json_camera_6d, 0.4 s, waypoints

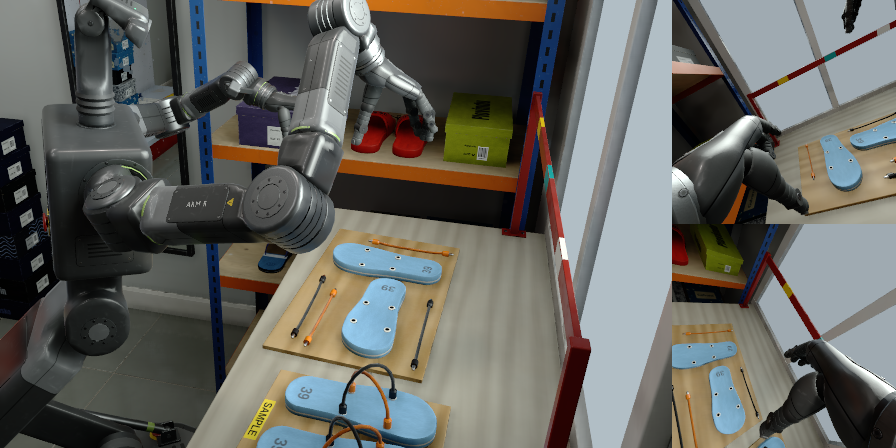R 89 -149 1095, -3 89 46, 92 -15 36, 96, tips 15 -12 123, 21 106 124, 4 106 125, -13 107 122, -28 104 102. L -58 -188 1496, 40 91 11, -89 35 30, 72, tips 15 12 123, 15 -105 124, 6 -43 74, -10 -40 66, -22 -39 59. Base. Camera 766, 3 -89 -45
{"right": {"position": [0.089, -0.149, 1.095], "rotation": [-0.387, -0.432, 0.814, 0.922, -0.151, 0.357], "gripper": 0.096, "thumb": [0.015, -0.012, 0.123], "index": [0.021, 0.106, 0.124], "middle": [0.004, 0.106, 0.125], "ring": [-0.013, 0.107, 0.122], "little": [-0.028, 0.104, 0.102]}, "left": {"position": [-0.058, -0.188, 1.496], "rotation": [-0.234, 0.219, -0.947, -0.886, 0.352, 0.300], "gripper": 0.072, "thumb": [0.015, 0.012, 0.123], "index": [0.015, -0.105, 0.124], "middle": [0.006, -0.043, 0.074], "ring": [-0.010, -0.040, 0.066], "little": [-0.022, -0.039, 0.059]}, "base": [0.000, 0.000, 0.000]}

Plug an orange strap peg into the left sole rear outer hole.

{"right": {"position": [0.089, -0.149, 1.095], "rotation": [-0.387, -0.433, 0.814, 0.922, -0.152, 0.357], "gripper": 0.096, "thumb": [0.015, -0.012, 0.123], "index": [0.021, 0.106, 0.124], "middle": [0.004, 0.106, 0.125], "ring": [-0.013, 0.107, 0.122], "little": [-0.028, 0.104, 0.102]}, "left": {"position": [-0.140, -0.121, 1.498], "rotation": [0.012, -0.046, -0.999, -1.000, -0.002, -0.012], "gripper": 0.072, "thumb": [0.015, 0.012, 0.123], "index": [0.015, -0.106, 0.124], "middle": [0.006, -0.043, 0.074], "ring": [-0.010, -0.040, 0.067], "little": [-0.021, -0.039, 0.059]}, "base": [0.000, 0.000, 0.000]}
